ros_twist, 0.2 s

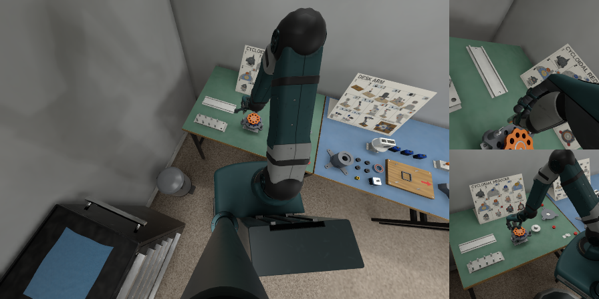R 531 16 178, 0 0 -100, 100 0 0, 1, tips 15 40 124, 24 56 126, 7 54 125. Base. Camera -4 169 926, 36 -2 -93, -7 -100 0

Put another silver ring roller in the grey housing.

twist: {linear: {x: 0.046, y: -0.238, z: -0.010}, angular: {x: -0.02, y: 0.00, z: -0.47}}
gripper: {position: 0.000}
thumb: {thumb_x: 0.000, thumb_y: 0.000, thumb_z: 0.000}
index: {index_x: 0.000, index_y: 0.000, index_z: 0.000}
middle: {middle_x: 0.000, middle_y: 0.000, middle_z: 0.000}
cmd_vel: {linear: {x: 0.000, y: 0.000}, angular: {z: 0.00}}
